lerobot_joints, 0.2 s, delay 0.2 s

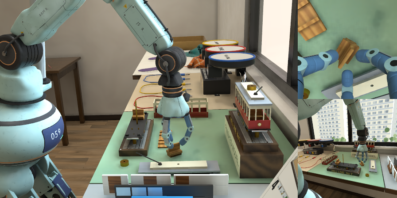R joints 9 40 96 2 37 40, 509 -79 49, 0 0 -100, 64 -76 0, 30, tips 0 -23 146, 20 11 147, -20 11 147. Torso joints 282. Base. Camera 654 -997 478, -22 93 -30, 98 21 -6
{"j1.pos": 8.5, "j2.pos": 39.9, "j3.pos": 95.8, "j4.pos": 2.3, "j5.pos": 37.0, "j6.pos": 39.6, "grip.pos": 21, "thumb_x.pos": 0.0, "thumb_y.pos": -23.2, "thumb_z.pos": 146.3, "index_x.pos": 19.7, "index_y.pos": 11.2, "index_z.pos": 146.9, "middle_x.pos": -19.7, "middle_y.pos": 11.3, "middle_z.pos": 146.7, "t1.pos": 282.0, "forward.pos": 0.0, "left.pos": 0.0, "turn_left.pos": 0.0}

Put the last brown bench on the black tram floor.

{"j1.pos": 8.2, "j2.pos": 41.3, "j3.pos": 95.9, "j4.pos": 1.6, "j5.pos": 35.2, "j6.pos": 40.4, "grip.pos": 13, "thumb_x.pos": 0.0, "thumb_y.pos": -17.2, "thumb_z.pos": 146.1, "index_x.pos": 14.5, "index_y.pos": 8.1, "index_z.pos": 146.9, "middle_x.pos": -14.2, "middle_y.pos": 8.4, "middle_z.pos": 146.5, "t1.pos": 282.1, "forward.pos": 0.0, "left.pos": 0.0, "turn_left.pos": 0.0}
